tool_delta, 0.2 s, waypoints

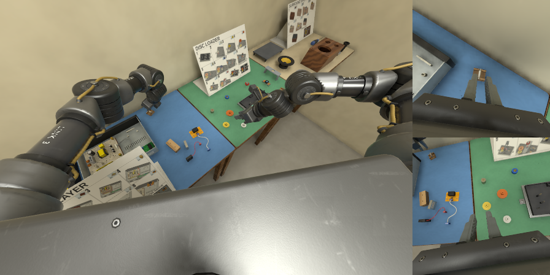R 157 524 406, -40 82 41, 71 0 70, 22. L -332 621 548, -50 82 29, 50 0 86, 18. Base. Camera 699, 0 88 48, 100 0 0

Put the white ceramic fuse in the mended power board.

R500500500 L498499544 B500500500
